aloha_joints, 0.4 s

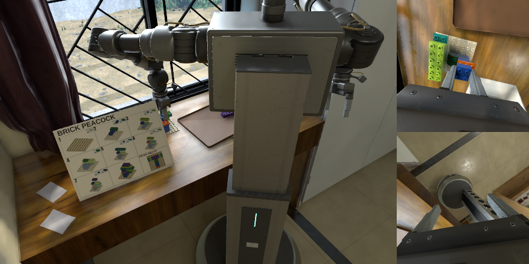R joints 103 -21 136 140 46 -1 -128, 251 -314 216, -35 1 -94, -87 -37 32, 110. L joints 75 74 -116 119 -54 -22 -103, 310 457 102, 0 0 -100, -79 -61 0, 30. Torso joints 841. Base. Camera -810 65 924, 77 15 -63, 15 -99 -5
[1.302, 1.288, -2.026, 2.071, -0.950, -0.391, -1.806, 0.28, 1.803, -0.359, 2.369, 2.447, 0.809, -0.015, -2.234, 1.00, 0.841, 0.000, 0.000, 0.000]

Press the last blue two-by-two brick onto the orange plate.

[1.313, 1.279, -2.054, 2.062, -0.930, -0.392, -1.809, 0.00, 1.801, -0.358, 2.370, 2.445, 0.809, -0.016, -2.233, 1.00, 0.842, 0.000, 0.000, 0.000]
